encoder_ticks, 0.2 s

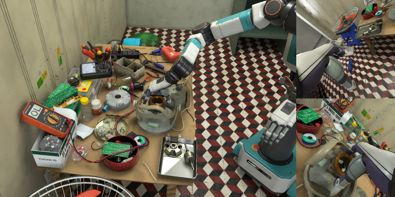R joints 44 53 -41 100 23 -85 78, 585 -377 105, 0 0 -100, 70 -71 0, 93, tips 15 -7 122, 24 102 120, 6 102 123, -8 31 78, -18 32 70. L joints 15 -1 -21 144 -13 -114 12, 412 93 188, -2 0 -100, -100 0 2, 93, tips 15 10 122, 21 -103 119, 4 -105 123, -13 -106 119, -28 -102 98. Torso joints 225. Camera 1244 385 976, -48 -60 -64, -78 62 0
2549,2654,1578,3190,2315,1079,2938,93,15,-7,122,24,102,120,6,102,123,-8,31,78,-18,32,70,2222,2037,1810,3687,1904,756,2189,93,15,10,122,21,-103,119,4,-105,123,-13,-106,119,-28,-102,98,225

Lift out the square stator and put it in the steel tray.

2549,2654,1578,3190,2315,1079,2937,86,15,-2,122,24,99,121,6,98,123,-8,31,78,-18,33,71,2222,2037,1810,3687,1903,756,2189,93,15,10,122,21,-103,119,4,-105,123,-13,-106,119,-28,-102,98,225
